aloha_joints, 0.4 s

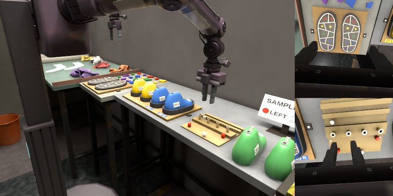R joints 105 62 -127 82 -67 10 -70, 492 -439 127, 0 0 -100, 1 -100 0, 28. L joints 143 51 -143 98 -79 29 125, 482 357 328, 0 0 -100, 0 -100 0, 110. Torso joints 870. Base. Camera -178 -926 430, 55 76 -35, 81 -59 0
[2.504, 0.891, -2.488, 1.705, -1.385, 0.508, 2.173, 1.00, 1.825, 1.079, -2.213, 1.438, -1.171, 0.175, -1.225, 0.25, 0.870, 0.000, 0.000, 0.000]

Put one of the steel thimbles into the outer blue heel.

[2.503, 0.890, -2.489, 1.704, -1.385, 0.509, 2.172, 1.00, 1.657, 1.087, -2.148, 1.142, -1.124, 0.237, -1.482, 0.25, 0.870, 0.000, 0.000, 0.000]
